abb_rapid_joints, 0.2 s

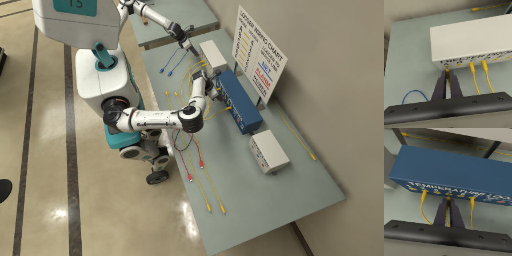R joints 101 30 -112 100 -114 64 79, 578 -121 61, 49 0 -87, 1 -100 0, 11. L joints 109 54 -124 104 -110 52 59, 577 299 60, 49 1 -87, 0 -100 0, 11. Torso joints 357. Base. Camera 246 -732 973, 10 47 -88, 94 -33 -7
T_ROB_R: MoveAbsJ [100.6,29.7,-111.8,100.2,-113.9,63.6,78.9], vmax, fine, tool0;
T_ROB_R: g_MoveTo 10.6;
T_ROB_L: MoveAbsJ [109.2,54.5,-123.8,104.2,-110.0,51.7,58.6], vmax, fine, tool0;
T_ROB_L: g_MoveTo 10.6;
Set_torso [357.2];
Set_base [0.0,0.0,0.0];

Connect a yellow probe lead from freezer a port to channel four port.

T_ROB_R: MoveAbsJ [100.1,28.9,-111.5,97.1,-113.8,62.6,77.1], vmax, fine, tool0;
T_ROB_R: g_MoveTo 0.0;
T_ROB_L: MoveAbsJ [108.3,52.9,-123.1,101.0,-109.3,50.7,57.4], vmax, fine, tool0;
T_ROB_L: g_MoveTo 0.0;
Set_base [-0.3,0.0,0.0];
